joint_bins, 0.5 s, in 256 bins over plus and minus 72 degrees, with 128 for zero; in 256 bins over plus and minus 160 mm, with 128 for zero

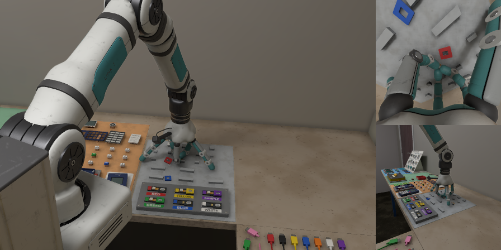R joints -3 57 88 0 35 -15, 641 28 2, -1 0 -100, 95 31 -1, 5, tips 0 -10 133, 111 -36 131, 7 8 133, -7 8 133, -110 -36 132. Torso joints 736. Base. Camera -356 -451 822, 77 35 -53, 44 -90 4

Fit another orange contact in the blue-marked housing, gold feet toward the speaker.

128 126 129 128 129 128 0 128 128 128 126 129 130 128 128 128 128 128 128 128 128 128 128 128 128 128
